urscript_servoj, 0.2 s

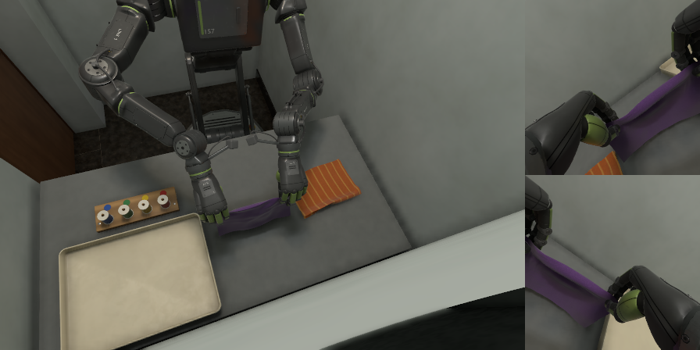R joints 86 29 -93 74 -130 44 -124, 695 -120 943, 24 10 -97, 96 12 25, 0, tips 16 39 123, 22 54 125, 4 55 125, -12 49 122, -27 51 109. L joints 57 9 -40 74 14 -71 37, 683 63 942, 23 -7 -97, -97 1 -23, 1, tips 16 -39 123, 21 -54 125, 4 -56 125, -13 -50 122, -28 -52 109. Torso joints 402. Base. Camera 951 -136 1703, -42 19 -89, 25 97 9
servoj([1.4937, 0.5110, -1.6195, 1.2857, -2.2744, 0.7738, -2.1580]) # right
rq_move(255) # right
set_thumb([0.016, 0.039, 0.123]) # right
set_index([0.022, 0.054, 0.125]) # right
set_middle([0.004, 0.055, 0.125]) # right
set_ring([-0.012, 0.049, 0.122]) # right
set_little([-0.027, 0.051, 0.109]) # right
servoj([0.9919, 0.1508, -0.6998, 1.2915, 0.2478, -1.2463, 0.6515]) # left
rq_move(253) # left
set_thumb([0.016, -0.039, 0.123]) # left
set_index([0.021, -0.054, 0.125]) # left
set_middle([0.004, -0.056, 0.125]) # left
set_ring([-0.013, -0.050, 0.122]) # left
set_little([-0.028, -0.052, 0.109]) # left
set_torso([0.402])
set_base([0.000, 0.000, 0.0000])

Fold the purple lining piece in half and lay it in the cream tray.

servoj([1.5541, 0.5440, -1.5976, 1.3596, -2.2876, 0.8197, -2.1385]) # right
set_thumb([0.016, 0.045, 0.121]) # right
set_index([0.021, 0.049, 0.123]) # right
set_middle([0.004, 0.052, 0.124]) # right
servoj([1.0353, 0.1626, -0.6913, 1.3634, 0.2467, -1.3049, 0.6573]) # left
rq_move(255) # left
set_thumb([0.016, -0.045, 0.121]) # left
set_index([0.021, -0.049, 0.123]) # left
set_middle([0.004, -0.054, 0.124]) # left
set_base([0.000, 0.000, 0.0004])
